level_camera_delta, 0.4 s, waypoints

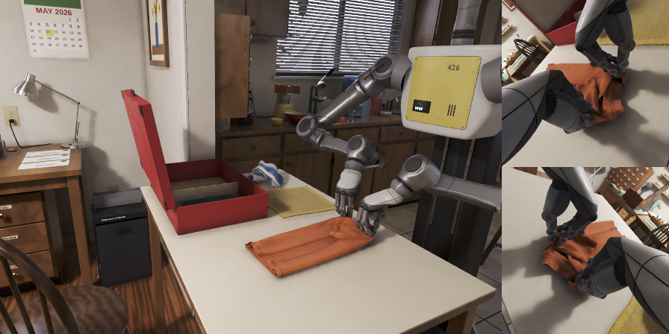R 344 482 1030, 1 100 0, -56 0 -83, 0, tips 18 45 134, 25 52 135, 6 56 136, -11 52 131. L 383 486 927, -1 100 0, 100 1 -9, 0, tips 17 -40 135, 25 -54 136, 7 -58 135, -11 -52 131. Base. Camera 522, 1 30 95, 100 -3 0

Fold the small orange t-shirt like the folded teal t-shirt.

R495486498t502521491i497490496m500492496r500500500 L506483485499497499500t504465484i494520491m500507496r500500501 B500500500
